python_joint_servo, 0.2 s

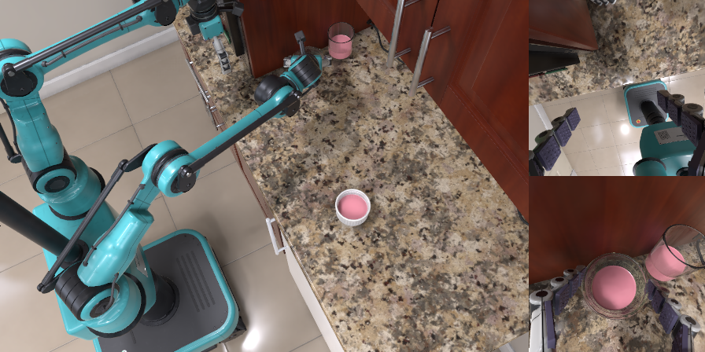R joints -19 63 104 33 58 129, 812 223 969, 34 62 -71, 87 -49 0, 94. L joints 6 16 92 0 90 -6, 555 236 1139, 0 0 -100, 0 -100 0, 116. Torso joints 124. Camera 396 -644 2202, 10 42 -90, 90 -43 -10
right.servo_j([-0.338, 1.098, 1.812, 0.582, 1.013, 2.243])
right.gripper.move(0.094)
left.servo_j([0.108, 0.277, 1.613, 0.001, 1.568, -0.110])
left.gripper.move(0.116)
torso.move(0.124)

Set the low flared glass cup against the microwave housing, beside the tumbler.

right.servo_j([-0.336, 1.096, 1.812, 0.584, 1.014, 2.241])
right.gripper.move(0.081)
